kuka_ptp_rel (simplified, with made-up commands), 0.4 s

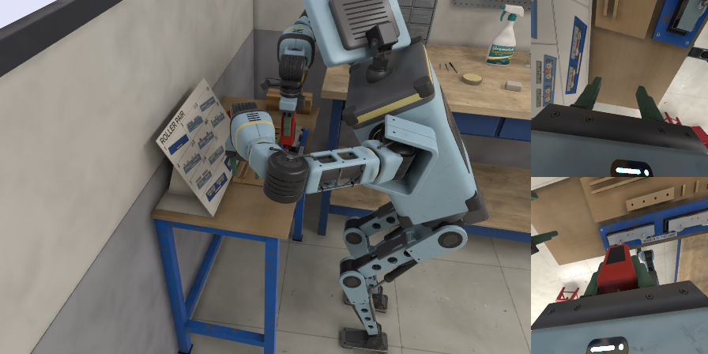R joints 152 5 -96 100 -61 82 -88, 386 56 202, 1 0 -100, -1 -100 0, 42. L joints 134 45 -97 109 -81 89 -27, 492 203 111, 0 0 -100, -100 1 0, 62. Torso joints 339. Base. Camera 210 1278 951, 16 -78 -61, -98 -21 1

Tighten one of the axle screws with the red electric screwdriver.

R: PTP_REL {A1 -0.43, A2 -0.09, A3 -0.32, A4 0.08, A5 -0.46, A6 -0.34, A7 0.05}
R: GRIP(31.7)
L: PTP_REL {A1 -0.02, A2 -0.04, A3 0.00, A4 -0.13, A5 0.01, A6 0.01, A7 -0.09}
